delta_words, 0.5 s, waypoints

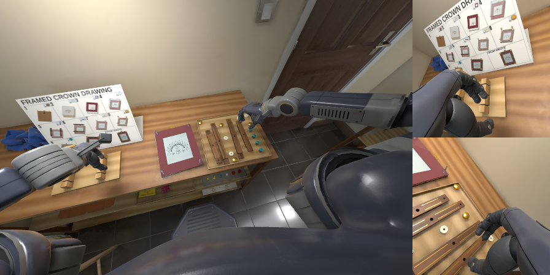R 189 509 406, 0 100 0, -59 0 81, 38, tips 15 20 125, 24 73 125, 6 73 126, -10 40 66, -21 40 59. L -378 466 192, 0 100 0, 68 0 -73, 35, tips 15 -22 124, 24 -71 125, 7 -72 125, -10 -40 66, -21 -39 60. Base. Head -13 57. Camera 1466, 0 84 54, 100 0 0

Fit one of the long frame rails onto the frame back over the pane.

R left 15 down 8 away 9 ccw 35 close 1t500500500i500500500m500500500r500500500l500500500 L right 0 open 1t500500500i500500500m500499500l500500499 B500500500 E500500
